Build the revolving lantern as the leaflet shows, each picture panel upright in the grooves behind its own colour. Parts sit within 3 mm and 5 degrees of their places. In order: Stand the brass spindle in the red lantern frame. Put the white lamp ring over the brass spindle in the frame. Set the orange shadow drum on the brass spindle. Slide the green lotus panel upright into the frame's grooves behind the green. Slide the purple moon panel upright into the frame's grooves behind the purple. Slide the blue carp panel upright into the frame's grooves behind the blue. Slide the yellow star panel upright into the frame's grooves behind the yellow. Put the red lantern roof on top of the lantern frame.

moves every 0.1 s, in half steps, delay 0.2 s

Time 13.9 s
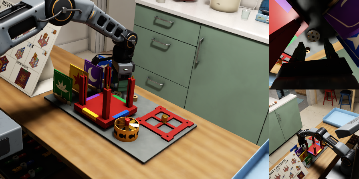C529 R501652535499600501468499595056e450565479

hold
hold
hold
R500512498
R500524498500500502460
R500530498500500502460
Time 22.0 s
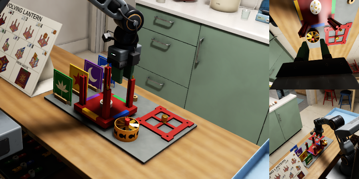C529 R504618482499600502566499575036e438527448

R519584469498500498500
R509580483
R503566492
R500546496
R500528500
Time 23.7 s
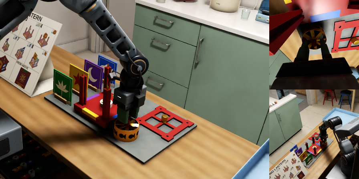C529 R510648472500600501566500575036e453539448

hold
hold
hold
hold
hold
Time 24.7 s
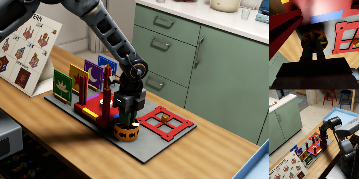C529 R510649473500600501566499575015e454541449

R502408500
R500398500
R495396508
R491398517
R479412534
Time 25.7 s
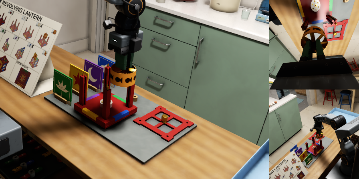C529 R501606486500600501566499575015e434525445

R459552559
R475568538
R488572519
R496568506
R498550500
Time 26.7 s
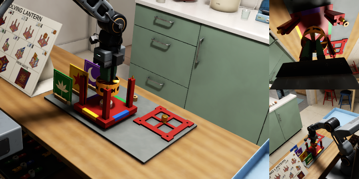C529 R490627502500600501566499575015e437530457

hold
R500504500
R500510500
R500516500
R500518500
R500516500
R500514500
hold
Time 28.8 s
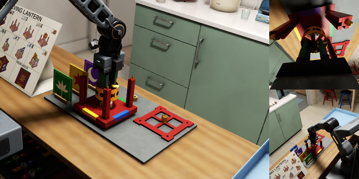C529 R490632502500600501566499575028e438532458

R490456505500500500504
R465460513
R440466523
R419478529
R411488533
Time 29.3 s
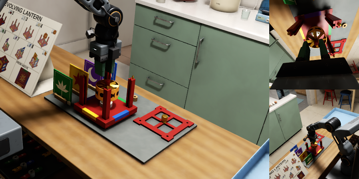C529 R485622504500600501566499575032e433528456

R407498534
R405504536
R407516534
R415528529
R438540521
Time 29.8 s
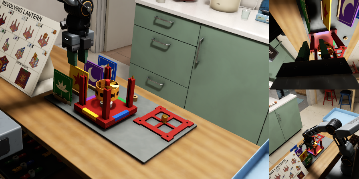C529 R460621513500600501566499575032e421523456

R461546515
R481538508
R492526501
R498512498
hold
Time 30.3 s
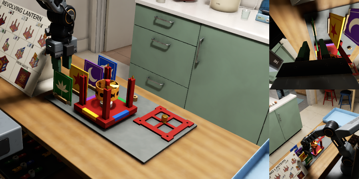C529 R448631518500600501566499575032e418525461

hold
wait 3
R502508502
R504520502498500500468
R502532502
R500538500
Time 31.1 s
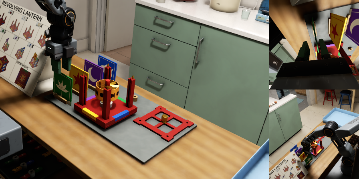C529 R448632518499600502566499575032e419525462

R500532500
R500522500
R500510500
hold
hold
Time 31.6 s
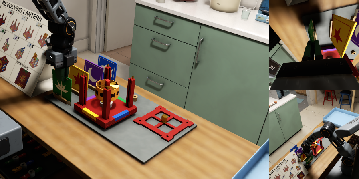C529 R448640518499600501566500575004e421529467

R500490500
R500474500
R500454500
R502436500
R510416501
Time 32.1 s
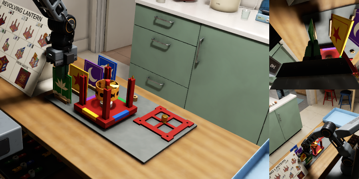C529 R448637518499600501566500575003e421528466

R520404500
R534400497
R549402496
R567416494500500500500
R583430493
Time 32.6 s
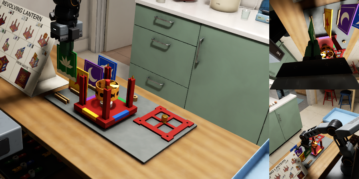C529 R453612518500600501566500575003e416521455

R595448492
R601462490
R605476491
R607486491
R601496490
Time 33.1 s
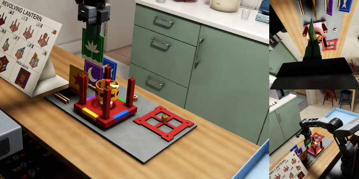C529 R477596515499600501566500575003e423523454

R585506491
R555518493
R530528497
R512528499
R502524500
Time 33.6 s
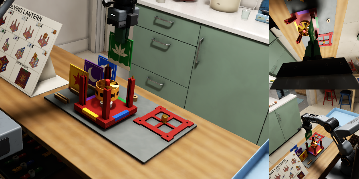C529 R499598513499600501566500575003e436531458

R500516500
hold
hold
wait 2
R500504500
R498512500502500500500
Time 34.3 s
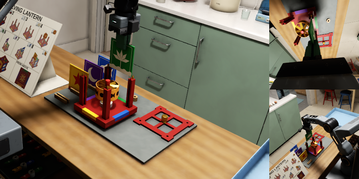C529 R500602513500600501566500575003e438532459

R498516500
R500514500
hold
hold
hold
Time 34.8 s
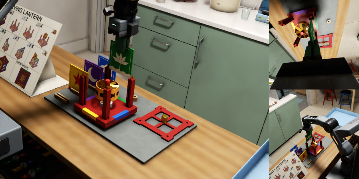C529 R500605513500600501566499575003e438533459

hold
hold
R502500500
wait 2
R502512500
R502528500
R500548500
R500564500
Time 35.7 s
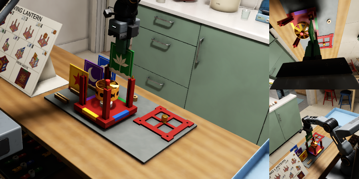C529 R500607513499600501566499575003e439533459

R500570500
R500570500
R500562500
R500552500500500500512
R500536500
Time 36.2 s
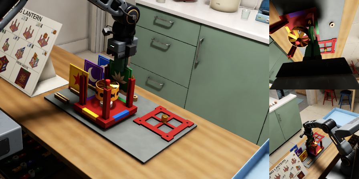C529 R500624513500600501566499575003e442537462

R500522500
R500508500
hold
hold
R500500500
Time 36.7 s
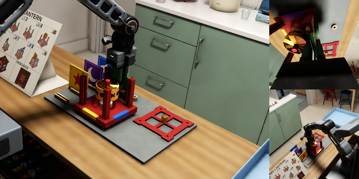C529 R500631513500600502566499575015e444540464

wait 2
R500488500
R500476500
R500462500
R498454504500500500517
R486458519
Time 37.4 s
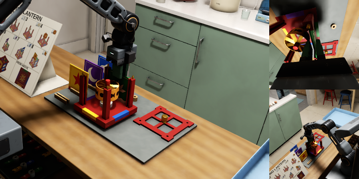C529 R500628513500600502566499575015e444539464

R471468538
R453482558
R442492571
R435502577
R437510577
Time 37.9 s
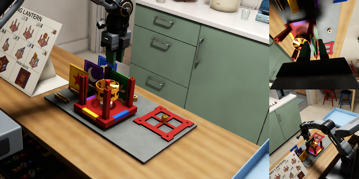C529 R492619522500600502566499575031e439537465

R437520577
R442530571
R455538554500500500500
R471544536
R484538519
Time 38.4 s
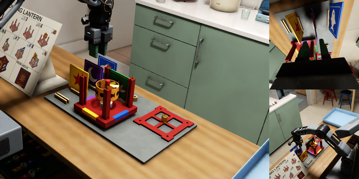C529 R476624543500600501566499575032e433542476

R493526507
hold
hold
R502500500
hold
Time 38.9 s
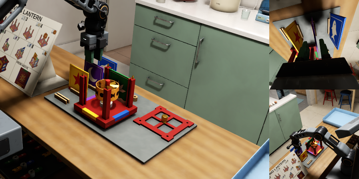C529 R473631546500600501566499575032e433547480

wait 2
R498508500
R498518500500500500468
R498532500
R498538500
R498532498
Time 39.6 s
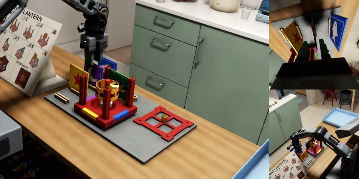C529 R473634547500600501566499575032e433547481

R500520498
R500510500
R500504500
hold
hold
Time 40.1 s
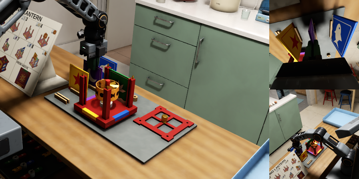C529 R473640546500600501566499575003e434550482

R500492500
R500476500
R500454500500504500500
R502442500500512500500
R502442498500522500500
R502444496500532500500
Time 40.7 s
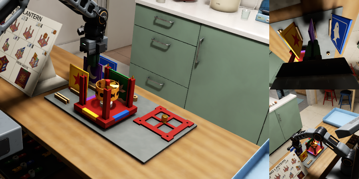C529 R472634546500600501567499574003e433548481

R500446496500538500500
R502446494500538500500
R503448492500538500500
R503448488500538502500
R503450484500538502500
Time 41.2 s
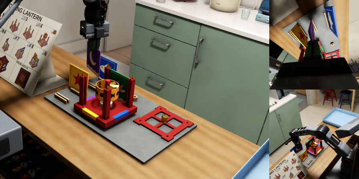C529 R473619545500600502585499552003e431541477

R506450480500538500500
R504452476498538500500
R504454472498538500500
R507458468500538500500
R509460463500538500500
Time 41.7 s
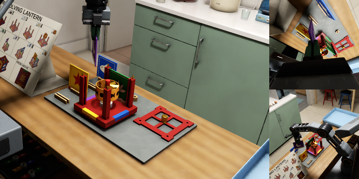C529 R474606541500600502598500518003e429535471

R509466459498538500500
R510472457498538500500
R510478455500538500500
R510482451500538500500
R510488449500538500500
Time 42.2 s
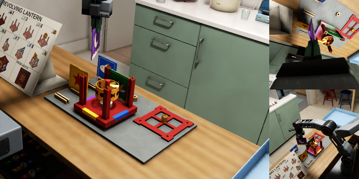C529 R476596530501600501598500482003e427529463

R510492449500538500500
R510498449500538500500
R510508451498536500500
R507526464498530500500
R503538482500522500500
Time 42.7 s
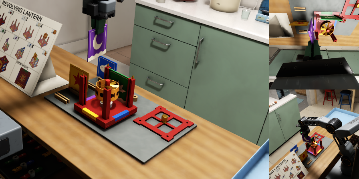C529 R479593516501600502585500448003e424523454

R501538492500512500500
R500528498
R500514500
hold
hold
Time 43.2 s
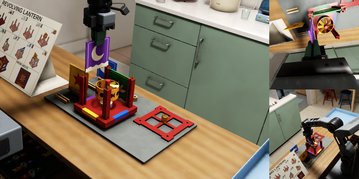C529 R480601511501600501575500434003e425523453

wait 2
R498506500
R496512500
R498516500
R500516500
R500510500
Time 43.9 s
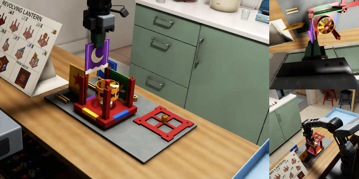C529 R479603511501600501575500434003e425523453

hold
hold
R500512500
R500528498
R500548498
